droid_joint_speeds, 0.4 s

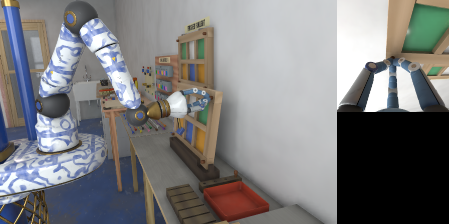R joints 51 33 16 130 -47 -77 -58, 581 -182 1121, 99 11 9, -14 90 41, 0, tips 0 -6 147, 5 4 146, -7 4 148. Torso joints 565. Base. Camera 230 -914 1263, 27 94 -22, 96 -29 -4

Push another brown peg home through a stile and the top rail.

[0.10, -0.08, -0.07, 0.21, -0.13, -0.15, -0.02, 1.00, 0.000, -0.007, 0.005, 0.007, 0.004, 0.004, -0.008, 0.004, 0.007, 0.000, 0.001, 0.000, 0.001]
